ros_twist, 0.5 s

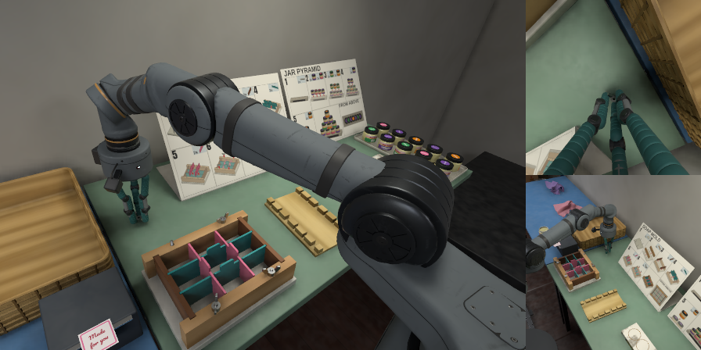R 722 33 20, 0 0 -100, 2 100 0, 15. Base. Camera 163 255 539, 52 -64 -57, -74 -67 8

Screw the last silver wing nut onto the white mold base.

twist: {linear: {x: -0.002, y: 0.001, z: 0.149}, angular: {x: 0.00, y: 0.01, z: 0.02}}
gripper: {position: 0.000}
cmd_vel: {linear: {x: 0.000, y: 0.000}, angular: {z: 0.000}}
